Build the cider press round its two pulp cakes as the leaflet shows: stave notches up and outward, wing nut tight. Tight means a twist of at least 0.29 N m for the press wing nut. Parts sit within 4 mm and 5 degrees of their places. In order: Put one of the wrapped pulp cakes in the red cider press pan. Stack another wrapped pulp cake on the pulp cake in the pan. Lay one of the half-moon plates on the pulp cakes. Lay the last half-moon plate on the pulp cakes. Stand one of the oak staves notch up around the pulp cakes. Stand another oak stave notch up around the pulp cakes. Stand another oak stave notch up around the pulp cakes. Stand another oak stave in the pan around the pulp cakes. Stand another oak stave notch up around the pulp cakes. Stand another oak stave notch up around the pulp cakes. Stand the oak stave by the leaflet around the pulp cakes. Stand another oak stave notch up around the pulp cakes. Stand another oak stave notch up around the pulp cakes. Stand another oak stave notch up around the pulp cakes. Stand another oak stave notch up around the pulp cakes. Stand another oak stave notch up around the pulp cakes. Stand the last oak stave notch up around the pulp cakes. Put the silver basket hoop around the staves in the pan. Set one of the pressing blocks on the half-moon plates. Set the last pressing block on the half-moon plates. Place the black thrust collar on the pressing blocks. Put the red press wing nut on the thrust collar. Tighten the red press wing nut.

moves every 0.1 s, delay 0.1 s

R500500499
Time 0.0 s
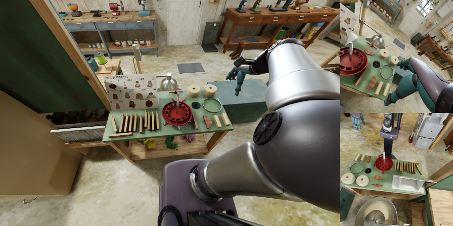C554 R576593362500600500496500600096t515488623i521606624m504606625r487607622l472604602e535528260

Rt500499499i500502499
Rt500492497i500509496m500505498r500503499
Rt498485492i500516491m500513492r500510495l499505497
Rt499480487i500522484m500519487r500514491l499511492
Rt500483487i500518487m500518486r500520485l498518484
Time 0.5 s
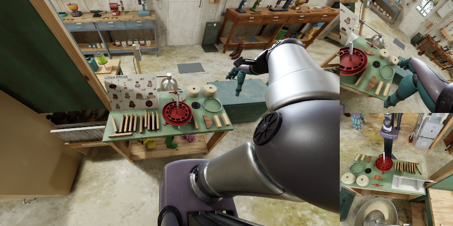C554 R576593362500600500496500600096t514478619i521615620m504614621r487613619l471607601e535528260

Rt499490490i500511489r500514488l499514487
Rt501496495m500506495r500510492
Rl499505494
Ri500500499
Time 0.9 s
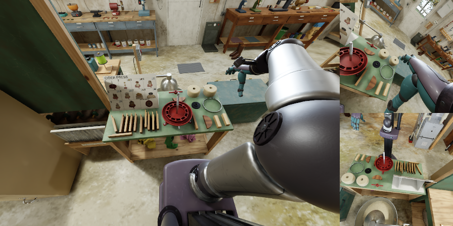C554 R576593362500600500496500600096t514464607i521630607m504630609r487630605l470623586e535528260

R501502499
R501509499e500509500
R501519499e500518500
R500526499e500526500
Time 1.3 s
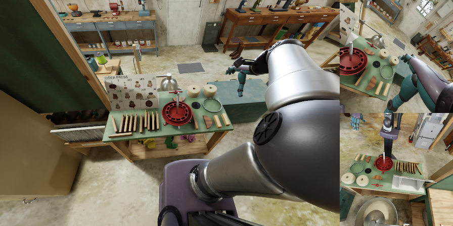C554 R576593362500600500496500600096t515464606i521629607m504630609r487631605l469625583e535529260

R500527500e500528500
R500522500e500525500
hold
hold
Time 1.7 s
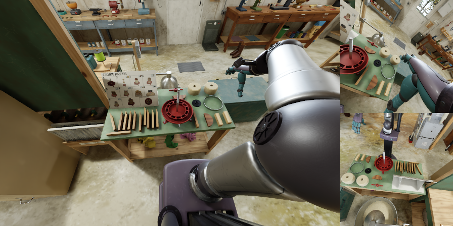C554 R576593362500600500496500600096t515464606i521629607m504630609r487631605l469625583e535529260

R500501499
hold
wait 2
R502505506500503501500t500502503i500498502m500499501r500496503l501497504
R504511514500506503500t500506505i500496503m500497501
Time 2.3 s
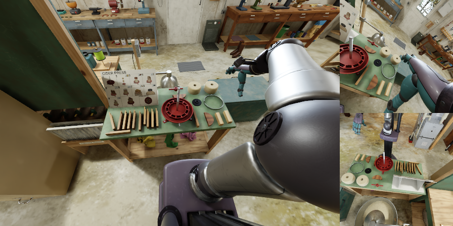C554 R576593362500600500496500600096t515464606i521629607m504630609r487631605l469625583e535528260

R508521528500512506500t500503503i500497503m500496503
R511529540501517509500t500508505i500496503m500497502
R513537550502522511500t500499500i500499501m500499502
R515542556503525512500t500507504i500496502m500498501
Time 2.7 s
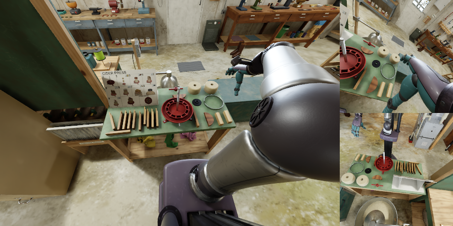C554 R578598369495600500507500600096t515469611i521626610m504627611r487627608l470622587e537528268

R515544560503527512500t500497498i500501499m500501500
R516545561504528512500t500497498i500501500m500501500
R515546561506528512500m500501500
R515546561507528511500i500501500
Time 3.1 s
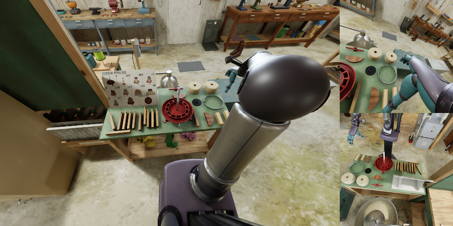C554 R582613390481598507538501593096t515469611i521625611m504627612r487627608l470622587e541533292

R515546560508528511500
R515546560509528510500
R514546560510528510500
R513547560510527509500
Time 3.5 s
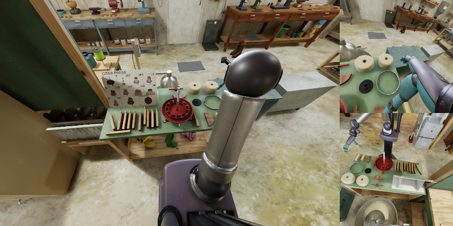C554 R587628410473594521563501577096t515467610i521626611m504627612r487627608l470622587e543543311

R514546560511528509500
R513546560512528508500
R513546560512528507500
R512546560513528506500
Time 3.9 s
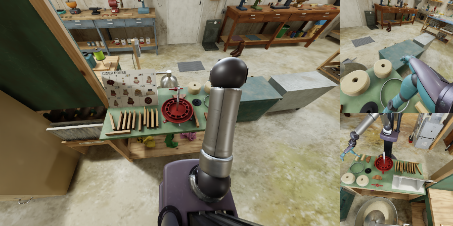C554 R591642430473588539584501555096t515467610i521626611m504627612r487627608l470622587e539559329

R512546561513528505500
R511544560514527504500
R509540556513525502500
R505536550512521501500
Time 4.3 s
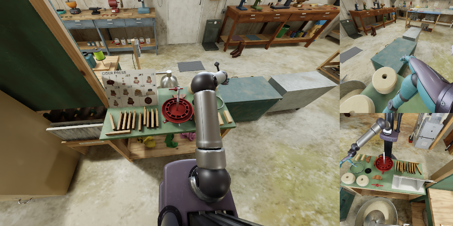C554 R596657449483580557596501527096t515467610i521626611m504627612r487627608l470622587e529588345

R502529539509515500500
R500522529506509500500
R500513516503505500500
R501506507
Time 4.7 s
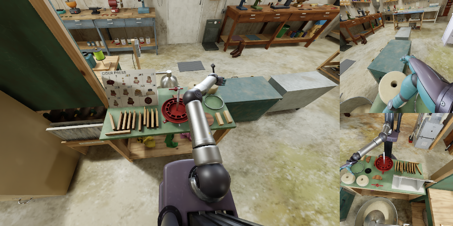C554 R598666462493575566599500511096t515467610i521626611m504627612r487627608l470622587e529610350

hold
hold
hold
hold
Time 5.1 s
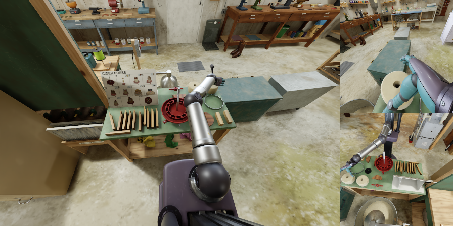C554 R598667464493574567599500510096t515467610i521626611m504627612r487627608l470622587e529612350

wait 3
R500498498
hold
R500498498
R500499498
hold
hold
R500505499
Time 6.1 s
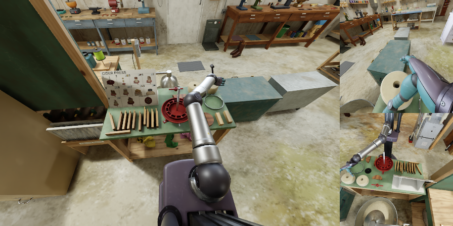C554 R598667463493574567599500510096t515467610i521626611m504627612r487627608l470622587e529611350

R499512499
R498522500
R497528500
R498530500
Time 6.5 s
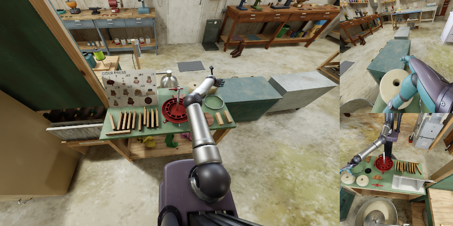C554 R597672464493574567599500510096t515467610i521626611m504627612r487627608l470622587e529615350

R499528499
R500522499
R500516499
R500510499
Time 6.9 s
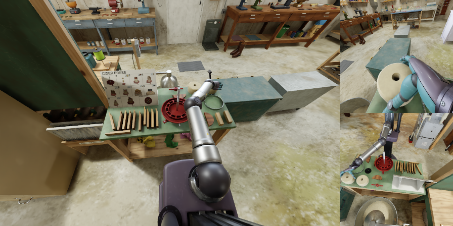C554 R597680464493574567599500510096t515467610i521626611m504627612r487627608l470622587e530620350

hold
hold
Ri500495504m500495504r500495504l502495505
hold
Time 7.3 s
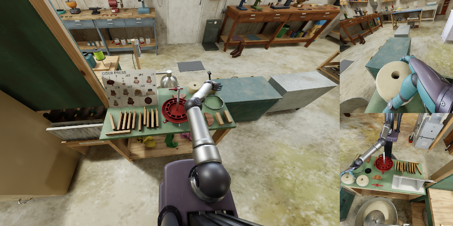C554 R597681464493574567599500510096t515467610i521626611m504627612r487627608l470622587e531622350

Ri500495504m500495504r500495504
Ri500495504m500495504r500495504l500497503
Ri500495504m500495504r500495504l500497503
Ri500499500m500494503r500495504l500497503
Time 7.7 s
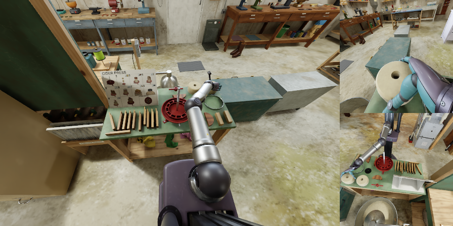C554 R597681464493574567599500510096t516467610i521620616m504620617r487620614l472617593e531622350

R500500499500499500500m500494503r500495504l500496504
Rm500497502r500494503l500495504
Rt500513507i500489505m500496501l500495504
Rt500527513i500481508m500491502r500497501
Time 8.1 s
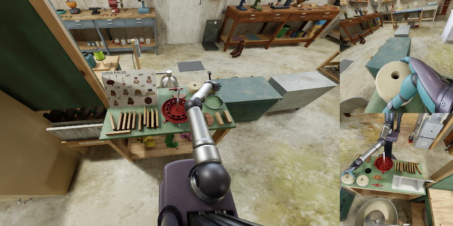C554 R597681464493574566599500511096t516467610i521619615m504617620r488614618l472610598e531622350

Rt501538514i499475508m500486502r500494502
Rt500532510i499477507m500486502r500492502
Rt500534508i499473508m500482504r500492502l500497502
R498500500t500534507i499473508l500496503
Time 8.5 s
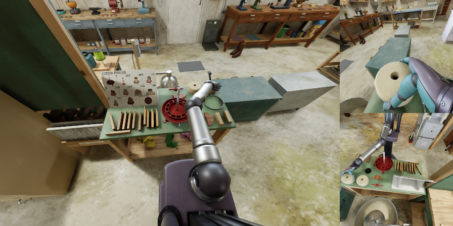C554 R597681464493574567599500511096t517479618i522614619m504613620r487610619l472608600e531622350

R498500500500500501500t499534507m501483504
Rr501495502
hold
R497498501
R497493501t498533507m501483503r500493502
R497485501
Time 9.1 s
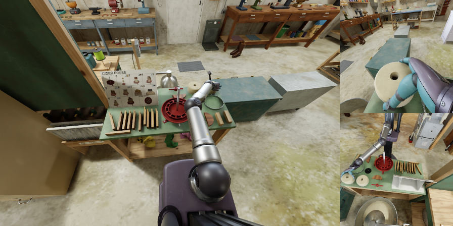C554 R597681464494574567599499510096t516479619i522614619m504613622r488609620l472604602e531621350

R497475500500498501500
R497462497500495501500t499532507r501492502e495468500
R497452492500490500500
R493443487500484500500
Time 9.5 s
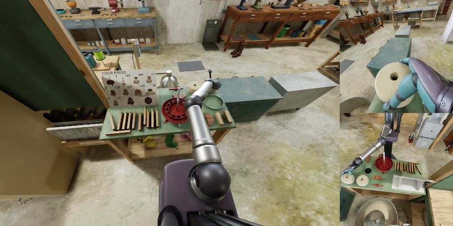C554 R596674463491574566599500513096t515478618i522613620m503612622r487609620l472604602e529613349

R488438483500480500500t500531507
R482435479500477501500
R477435477500475500500
R473433476500473500500t500530506i498474506r501491503
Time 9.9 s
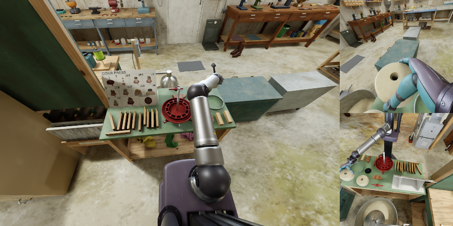C554 R592656458477574563594501533096t515478618i522613620m503612622r487609620l472604602e536583344

R472432476500473499500
R472431476500473500500
R473431476500473500500t500529506m501482502r501489503
R474432476500473500500
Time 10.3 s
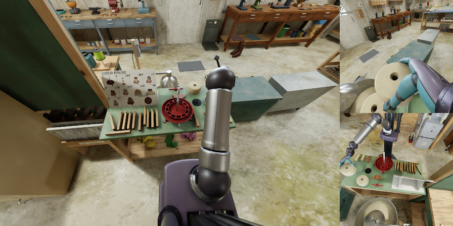C554 R583636451461574554581501558096t515479619i521613620m503612622r487609621l472604602e548562330

R475432475500474500500
R475434474500474500500m502482503r502488503
R472437472500474500500
R468443468500474500500
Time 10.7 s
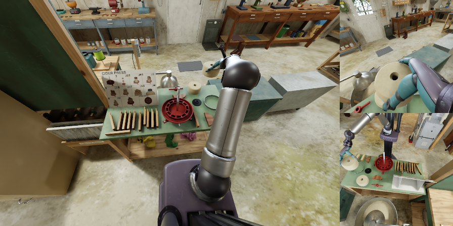C554 R574616443448575541562500579096t517479619i520613620m503612622r487608621l472604602e553552320

R462451463500474501500
R457463459500474501500t497529506m502481502r502487503
R453476455500474501500
R450486453500474500500e494483476
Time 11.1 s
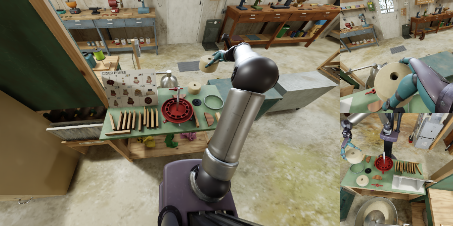C554 R563603433439575527541500591096t517479619i520613620m503612623r487608621l472604602e554546313

R448493452500474501500
R448496452499475501500
R448497452499475501500t496529506i499473507r502486503
R448498452499475500500
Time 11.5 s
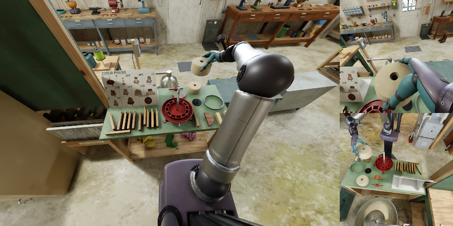C554 R547600418434574510514500599096t517478619i520613620m503612623r487608621l472604602e552540304

R447498452499474500500
R448499452499474500500
R448499453499475501500
R453501456499478501500
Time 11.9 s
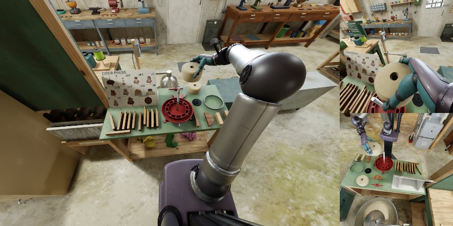C554 R528600401435575489483500599096t517478619i520613620m503612623r487608621l472604602e549536297

R459503461499483501500t495529506m503480502r502485503
R469507470499489500500
R480510480500494500500
R490510489
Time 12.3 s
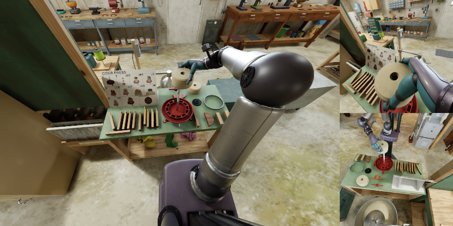C554 R516601390437574477466500594096t516478619i521613620m503612623r487608621l472604602e547535294

R497506495
hold
R501499499
hold
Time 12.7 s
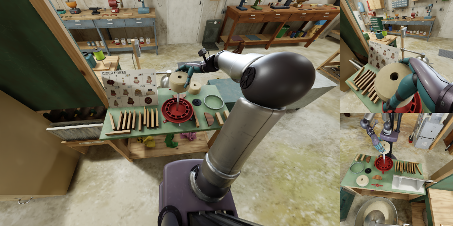C554 R513604387438575476464500593096t515478619i521613620m504612623r487608621l472604602e547534293

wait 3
R501504502500500502500
R502509504500500504500
R502513504
R502513502
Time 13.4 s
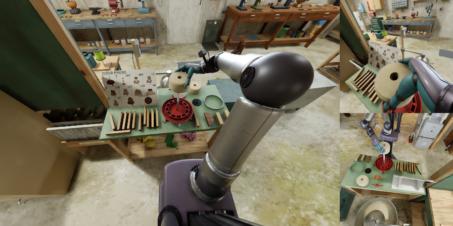C554 R513606388436573476464499593096t515478619i521613620m504612623r487608621l472604602e548536296

R501516500t498530506m502480503
R500520499
R500528498
R501535499
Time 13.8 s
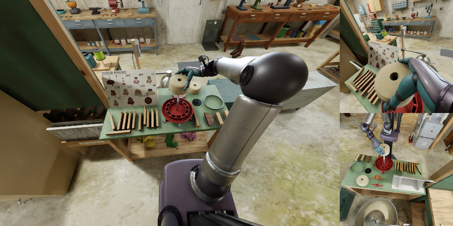C554 R513611389435572476464499593096t515478619i521613620m503612623r487608621l472604602e549537298

R501543499
R501550499
R501557499
R501562498
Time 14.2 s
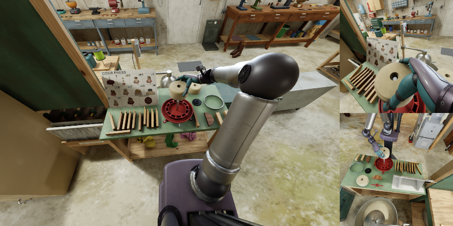C554 R513624389435572476464499593096t516478619i521613620m503612623r487608621l472604602e552540304

R501564498
R501564498e515529535
R501559498e514530533
R501553498e513530530
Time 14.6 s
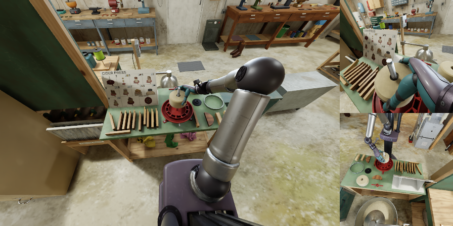C554 R513647388435572475464499593096t516478619i521613620m503612623r487608621l472604602e558550317

R501544499e512527524
R501536499e510523520
R501526499501501500500e507518515
R501518499
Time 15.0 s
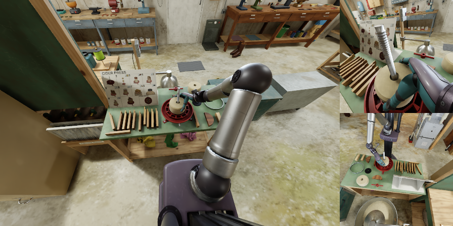C554 R513662388435572475464499593096t516478619i521613620m503612623r487608621l472604602e561558323

R500510498
hold
hold
hold
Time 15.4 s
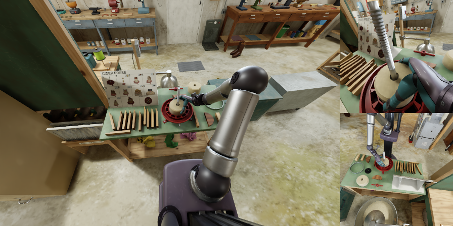C554 R513666389435572477464498593096t517478619i521613620m504612623r488608621l472604602e562560325

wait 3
R501499499
R501500499t501526507i498479506m502485503r501490503
Rt498507503i499493503m501495501r500497501
Rt500499499i500501499m500501499r500501499l500501499
Rt499497498i500503498m500503498r500503498l500503498
R500499499t499496497i500504497m500504497r500504497l500506496
Rt498490492i499511491m500508492r500518488l500513490
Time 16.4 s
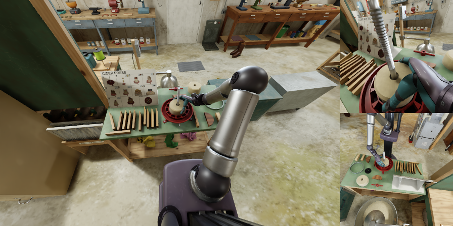C554 R513666388435572476464498593096t518475617i522617618m504615622r488611620l472606601e562560325

Rt499491492i499509493m500510491r500514490
Rt496494493i499504496m500507494r500508494
Rt496499496r500501498l499505495
hold
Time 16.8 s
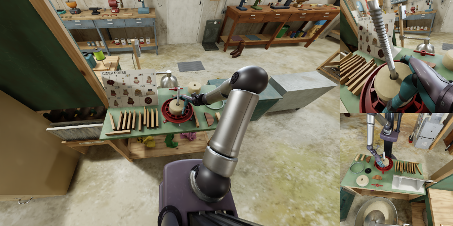C554 R513666388435572476465499594096t516465609i521625611m504624613r488625610l472617592e562559325

Rt497502500
hold
Rt498503502
Rt498504503
Rt498505503
Rt498505503
R505495501
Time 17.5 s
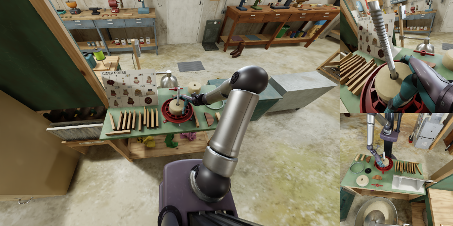C554 R513666388435572476465499594096t514466607i521624612m504624613r488625609l471621589e562559325

R510489504t499503502
R520478507500502500500t499501501
R529469510500504500500
R537467522500510500500t501499501
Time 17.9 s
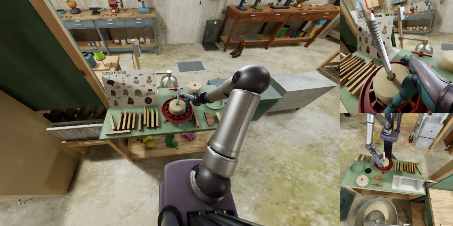C554 R518661390435572478466499594096t513468609i521624612m504624613r488625609l471621589e562557322

R542473536500516500500t502498500i500501500m500502499r500502499l500501498
R543486552500520499500i500502499
R540499562500522499500t501499500r500502499
R537509568500522499500m500501499
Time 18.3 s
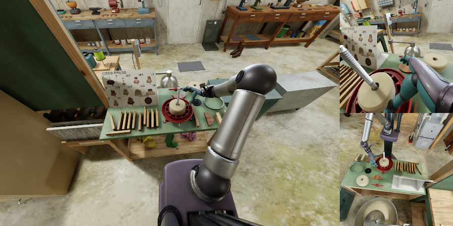C554 R531655405432573490484499599096t515467610i521626611m504626612r488626608l471620590e563557322

R534514570500523499500
R534516571500523499500e496535529
R532516571500523499500e492537530
R532517571500524499500
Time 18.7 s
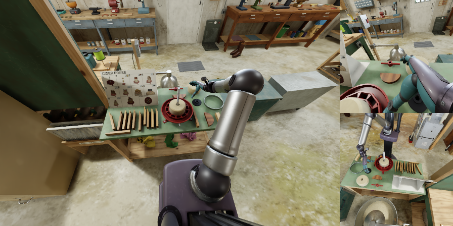C554 R541659425432573504506500600096t515467610i521626611m504627612r488627608l471619590e563564328

R531516571500524499500
R530515566500522499500
R527514560500520499500
R521511548500515499500
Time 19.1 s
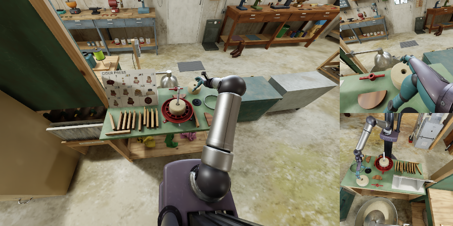C554 R552664450436574521532501595096t515467610i521626611m504627612r488627608l471619590e559581340

R515508536
R508504521501505499500
R504502510
hold
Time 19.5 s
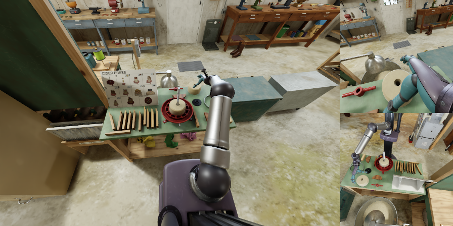C554 R556666459438574526539501592096t515467610i521626611m504627612r488627608l471619590e557589343

hold
hold
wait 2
R500508499
R500518498
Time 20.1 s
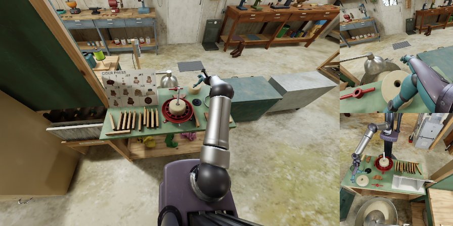C554 R556667460439574527540500592096t515467610i521626611m504627612r488627608l471619590e556590344

R500529498
R499534498
R499532498
R500526498500501500500
